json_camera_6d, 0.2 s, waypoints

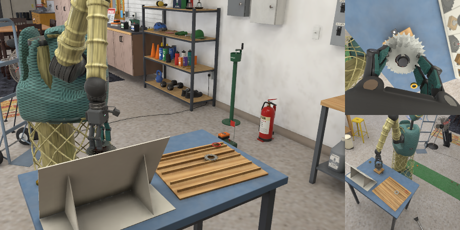R -293 108 1350, 0 94 35, -23 34 -91, 74. Base. Camera 716, 1 -94 -35
{"arm": {"position": [-0.293, 0.108, 1.350], "rotation": [0.974, 0.078, -0.212, -0.226, 0.337, -0.914], "gripper": 0.074}, "base": [0.000, 0.000, 0.000]}

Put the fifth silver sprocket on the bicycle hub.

{"arm": {"position": [-0.295, 0.110, 1.349], "rotation": [0.974, 0.079, -0.213, -0.228, 0.340, -0.913], "gripper": 0.063}, "base": [0.000, 0.000, 0.000]}
